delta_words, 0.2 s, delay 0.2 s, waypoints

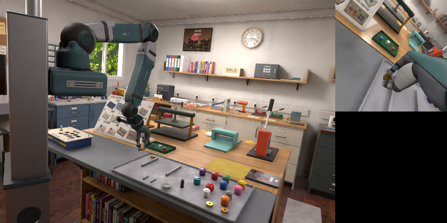R -96 379 1089, 0 100 0, 64 0 77, 9, tips 15 29 124, 15 62 126, 7 44 65. Base. Camera 452, 1 16 99, 100 -9 0

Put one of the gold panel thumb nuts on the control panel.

R left 114 up 33 away 64 ccw 21 close 9t502517495i502484495m500501497 B500500500
